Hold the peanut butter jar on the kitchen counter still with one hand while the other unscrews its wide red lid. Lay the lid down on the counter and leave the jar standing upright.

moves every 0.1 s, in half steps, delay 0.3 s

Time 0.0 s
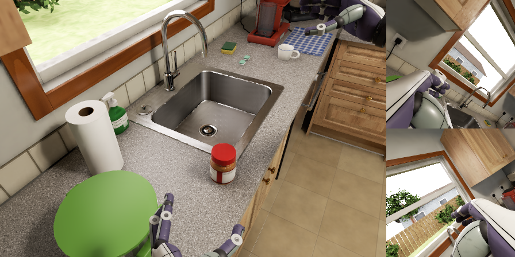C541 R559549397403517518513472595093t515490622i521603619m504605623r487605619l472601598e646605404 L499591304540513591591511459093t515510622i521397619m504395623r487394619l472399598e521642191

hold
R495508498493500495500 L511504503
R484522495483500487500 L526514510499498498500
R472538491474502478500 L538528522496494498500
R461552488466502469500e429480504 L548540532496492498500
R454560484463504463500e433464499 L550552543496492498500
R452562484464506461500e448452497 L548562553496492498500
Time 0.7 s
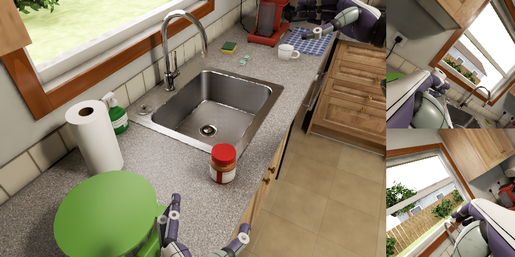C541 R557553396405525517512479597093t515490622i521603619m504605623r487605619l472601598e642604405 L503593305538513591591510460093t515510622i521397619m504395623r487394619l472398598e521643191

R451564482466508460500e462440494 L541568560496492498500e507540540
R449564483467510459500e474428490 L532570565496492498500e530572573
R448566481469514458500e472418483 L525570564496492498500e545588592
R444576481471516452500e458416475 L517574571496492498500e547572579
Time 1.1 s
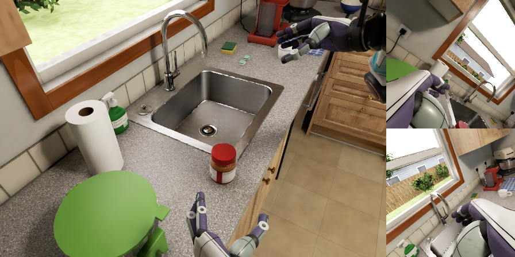C541 R547567392416554509513503599093t515490622i521603619m504605623r487605619l472602598e628597405 L513605316533515593594507466093t515510622i521397619m504395623r487394619l472398598e523654200

R438582480473522449500e436416465 L506572572495492498500e542552566
R433586478475528448500e414422454 L501570571496492498500e543544563
R435590482478532446500e399434442 L495568572496490498500e541538560
R437590485481538446500e386446429 L489566575496492498500
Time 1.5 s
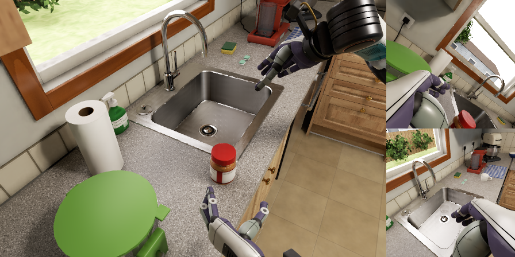C541 R535584388440580502528518594093t515490622i521603619m504605623r487605619l472602598e621580401 L517621331528517595596504471093t515510622i521397619m504395623r487394619l472398598e531669216

R444582490487540452500e387462422 L485560571496492498500
R453570494493538463500e397480423 L483552563496492498500
R467554498496534472500e416494433 L486540552
R478538501498528480500e434500443 L487528542497496499500
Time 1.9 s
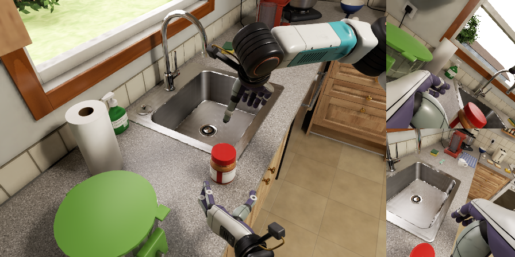C541 R522604384477597499559514580093t515490622i521603619m504605623r487605619l472602598e599566388 L515636347522519596597502477093t515510622i521397619m504395623r487394619l472398598e539677229

R485526502499520487500e453504458 L489520529
R490518503501514493500e470504471 L493514520
R497510502502508496500e484502484 L495508512500498500500
L498502505
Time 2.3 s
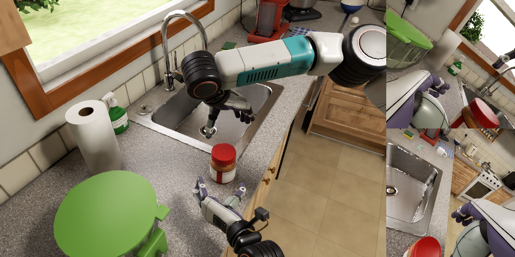C541 R516615383497600500578503563093t515490622i521603619m504605623r487605619l472602598e580563373 L512645358519521596598500481093t515510622i521397619m504395623r487394619l472398598e543679239

R500500500500500500500
hold
hold
R502506499 L504500507
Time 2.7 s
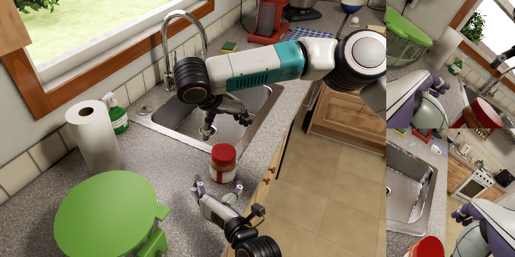C541 R515617384500600500581500559093t515490622i521603619m504605623r487605619l472602598e576564369 L511646361518521596598500482093t515510622i521397619m504395623r487394619l472398598e544680242

R503516498500502500500 L508504518e501498513
R503530498500504500500 L512508533e493494520
R502542496500506500500 L513512543e488490527
R504548495500506500500 L513514552e486488533
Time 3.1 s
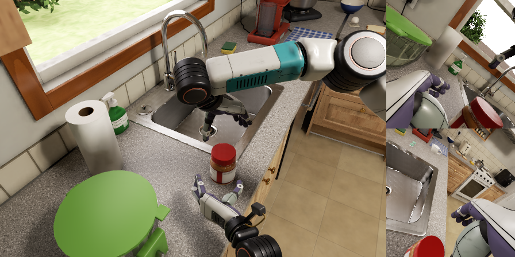C541 R515618384500600500581500559093t515490622i521603619m504605623r487605619l472602598e576564369 L511646362518521596598500482093t515510622i521397619m504395623r487394619l472398598e544680242

R504552495500506500500 L514514557e496490541
R502550496500506500500 L513512555e507494544
R502544499 L511510549e512496541
R502534499500502500500 L508510539
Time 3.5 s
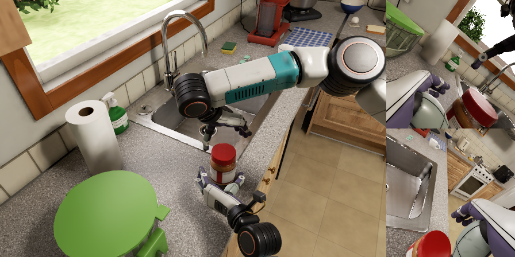C541 R516628383500600500583500555093t515490622i521603619m504605623r487605619l472602598e575568371 L514649372518521596598500482093t515510622i521397619m504395623r487394619l472398598e542678248

R502528499 L508506530
R502522499 L506504522
R502514499 L502502515
L502500508
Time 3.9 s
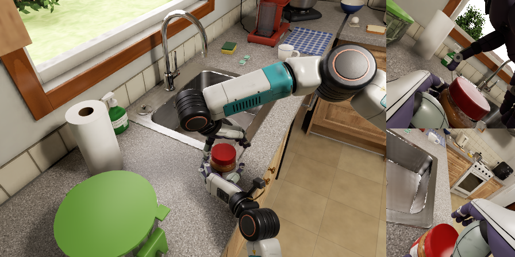C541 R516637383500600500585500553093t515490622i521603619m504605623r487605619l472602598e574572372 L516652382518521596598500482093t515510622i521397619m504395623r487394619l472398598e544677257

R499502498 L501500502
hold
L500500500
hold
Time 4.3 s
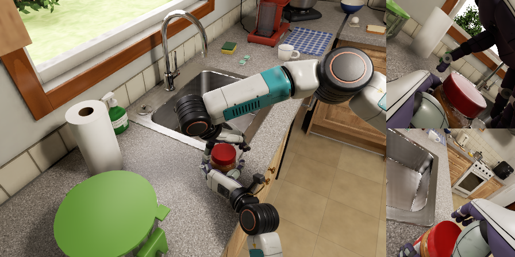C541 R516640383500600500585500553093t515490622i521603619m504605623r487605619l472602598e573574373 L516652385518521596598500482093t515510622i521397619m504395623r487394619l472398598e545676261

hold
R502498499
R502496499 L502498499
hold
L502498499
hold
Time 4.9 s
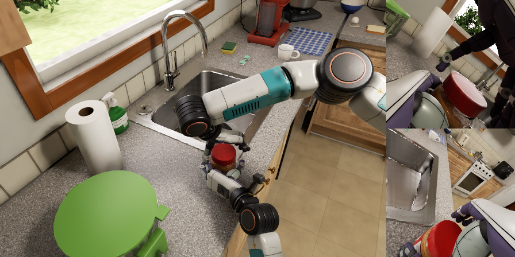C541 R516640382500600500585500553093t515490622i521603619m504605623r487605619l472602598e573574373 L516653385518521596598500482093t515510622i521397619m504395623r487394619l472398598e545676261

hold
Rt500502500i500498501m500498500r500498500l500499501 Lt500498500i500502501m500502500r500502500l500501501
Rt500505500i500495502m500494500r500495500l500496502 Lt500495500i500505502m500506500r500506500l500504502
Rt500508500i500492502m500491500r500492500l500494503 L503498498t500491500i500508502m500509500r500509500l500506503
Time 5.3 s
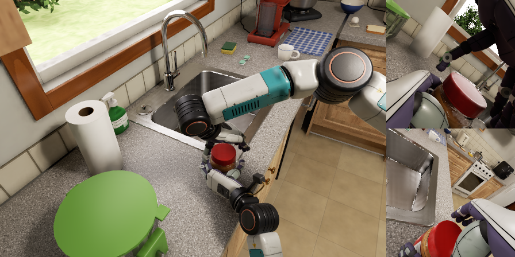C541 R516640383500600500585500553093t515490622i521603619m504605623r487605619l472602598e573574373 L516653385518521596598500482093t515510622i521397619m504395623r487394619l472398598e545676261

Rt500510500i500491502m500490500r500490500l500493504 L501498497t500490500i500499500m500510500r500510500l500507504
R499500498t500511500i500490502m500489500r500489500 L499498498t500489500i500497499m500511500r500510500
Rt500511500m500489500r500489500l501495502 Lt500489500m500511500r500510500l501505502
Rt500505500i500492501m500495500r500496500l501494502 Lt500496500i500503501m500501500r500501500l501501500
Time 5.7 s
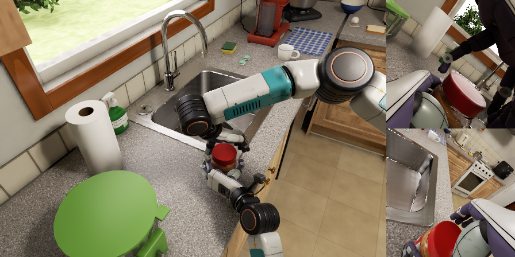C541 R517640383500600500585500553086t515497622i521597621m504598623r488599620l472597601e574574373 L517653385518521596598500482086t515503622i521401621m504402623r488402620l472403601e546676261

R502498499t500499500i500495501m500500499r500496500l500497501 Lt500485500i500510503m500501500
R501498502t500512500i500489501m500497500r500495500l500496501 Lt502472497i499517504m500503500l500499500
Rt501527497i499483500m500492499r500494500l500495502 Lt502464494i499518503m500507500r500503500
Rt502538493i499478499m500489499l500495502 L502500499r500504500
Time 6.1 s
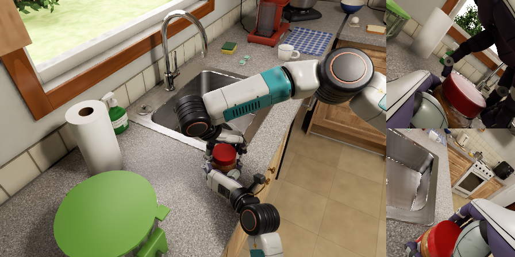C541 R516640382500600500585500553069t515505622i521588623m504589623r488588620l472590604e573574373 L517652385518521596598500482075t515495622i521399620m504411623r487409620l472408603e546677261

Rt502536493m500491499 L500500500t502463492i500518503m500509499r500504500l500503501
Rt502533494i499479499m500490499r500497500l500496501 L500500500i500515502r500504500
Rt501529495i499481499m500491499 Lt502465492i500514502m500508499r500504500
Rt501525496i499483499m500492499
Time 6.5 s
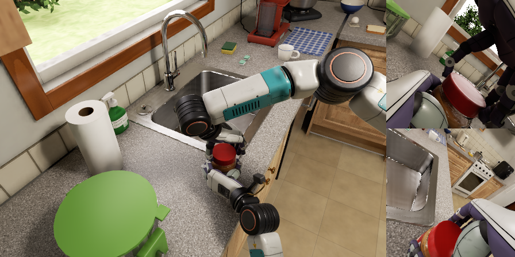C541 R516640382500600500585500553065t515507622i522586623m504587623r488583620l472584606e573574373 L517652385518521596598500482068t515492623i521406622m504413623r488410620l472407603e546676261

R502500499500498500500t501528495i498482499m501491499r500497499 Lt502463491i500516502m500506499r500504500
R502500499500492500500t502536492i498477499m501489499r500496499 L502500499
R502498499500486500500t502537492m501488499r500496499 L502502499
R502498499502478499500i499476499
R500498500502472499500t499537491r501496500
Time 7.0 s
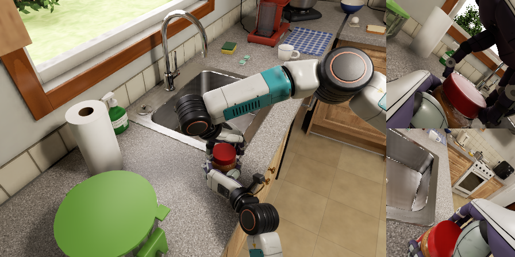C541 R516640383500600500585500553065t516507623i522586623m504588623r487581620l472581606e574574373 L517652385518521596598500481068t515493622i521405622m504414623r487411619l472410604e546676261

R498500501502464499500t496537491e514482504
R498500501499456498500
R500500500499448498500t489536491i501474498r501500500 Lt498464492i500513502m500507500
R498500501500440500500t486537491r501503500
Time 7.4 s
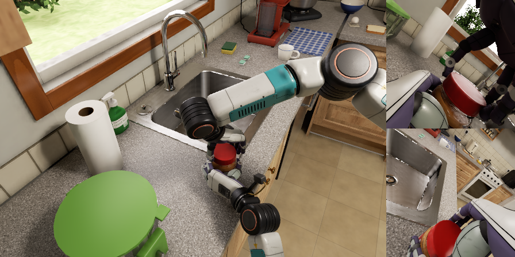C541 R516640382500600500576500565065t521507623i520587623m503587623r487579619l472581606e576572374 L517653385517521596598500482067t517492623i521406622m504414623r487411619l472410604e546677261

R497500499502430499500t485537491e540476521
R499500498502424499500t486537490i500475498m503490499r501498500 Lt497463491r500501500
R501500497502420499500t494536490i499476498m502488498
R502500499500416500500t500536491e561488535 Li500513502r500503500
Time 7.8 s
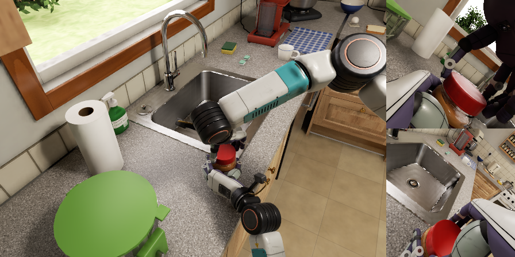C541 R516639382500600499548501587064t523507623i520587623m502586623r487579619l472581606e581568377 L517653385516521597599500484068t518493623i521405622m504414623r487412619l472410604e547677261

R503500498500416500500
R503500498502416499500t503536491r501494500
R504500500502416499500
R504500500500416500500e574536550
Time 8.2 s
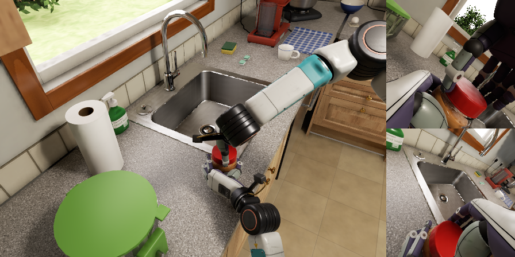C541 R515639382500600499491501600065t510508623i523586623m505589623r488583619l472581606e592565383 L517652385517520596598500482068t515493623i521405622m504414623r487411619l472410604e546677261

R504500500501416502500t503536491
R504500502501416502500
R504500502500416500500
R504500502500418500500
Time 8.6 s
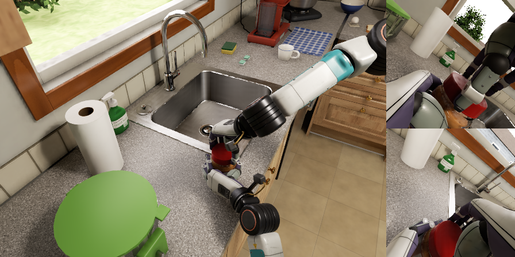C541 R516639381501600500433501575065t512508623i523586623m505589623r488583620l472581606e607569393 L516652385518520596598500482069t515493623i522404621m504414623r487411619l472410604e546677261

R504502502500422500500
R502502503498426501500
R502502503498426501500t502536491i497476499m500487499e504560516
R502502503500424500500e492568514
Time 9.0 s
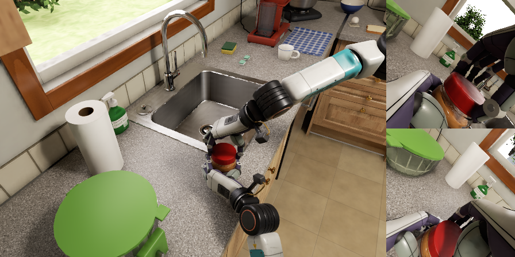C541 R516639381501600500402501521065t514508623i523586623m505588623r488582620l472581606e618576399 L516652385518521596598500482069t515493623i522404621m504414623r487411619l472410604e546676261

R503502505499422498500
R502502503499418498500
R502502503499416498500
R502502503499416498500
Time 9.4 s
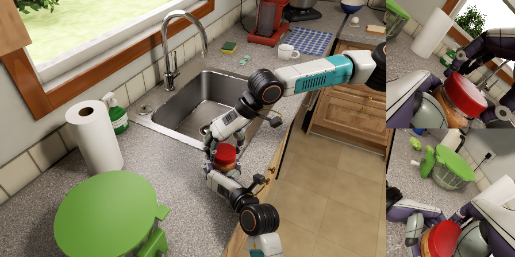C541 R517639381500600501406500465065t515508623i522587623m504588623r488582620l472581606e619587402 L516652385518521596598500482069t515493623i522404621m504414623r487411619l472410604e546677261

R502502503499416498500e425514478
R500502504499414498500
R500500504501414497500
R499500503500416496500e411492452
